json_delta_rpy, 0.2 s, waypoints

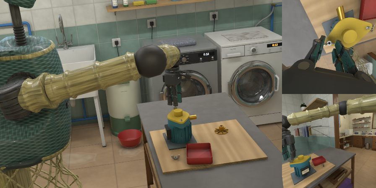R 661 215 194, 0 0 -100, -48 -88 0, 32. Camera 630 -1586 934, -7 93 -36, 100 4 -9

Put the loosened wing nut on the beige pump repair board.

{"arm": {"position": {"x": 0.2, "y": -0.1, "z": -4.2}, "rotation": {"roll": -0.3, "pitch": 0.4, "yaw": -25.0}}}
